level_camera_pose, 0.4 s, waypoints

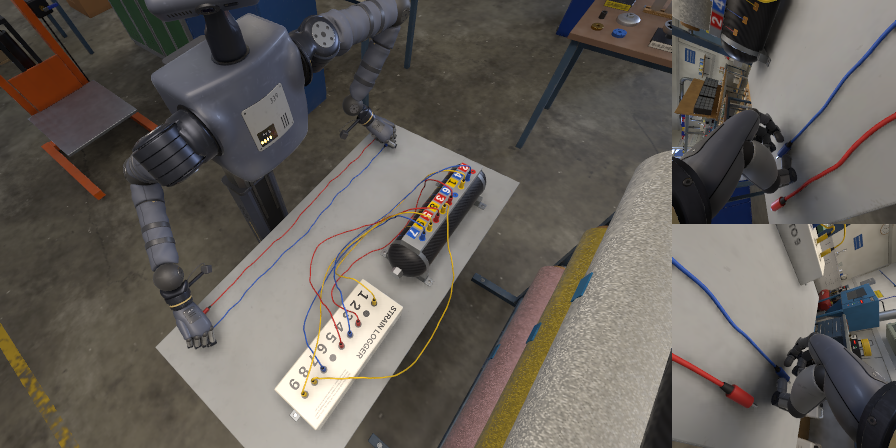R -464 975 222, -25 90 -34, 78 -2 -63, 10, tips 18 29 106, 18 65 107, 7 43 74, -10 40 66, -21 39 59. L 125 973 957, 28 91 31, -77 2 64, 11, tips 18 -28 107, 17 -65 108, 6 -43 74, -10 -40 66, -22 -39 59. Base. Camera 978, -6 85 52, 100 8 0
R384744305475590466578498437010t500500500i500500500m500500500r500500500l500500500 L531743489528591531423502564011t500500500i500500500m500500500r500500500l500500500 B500500500

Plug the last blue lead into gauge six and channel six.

R384746306475591466578498437010l500500499 L531745489528591531423502564011t499500500i500501500l501500500
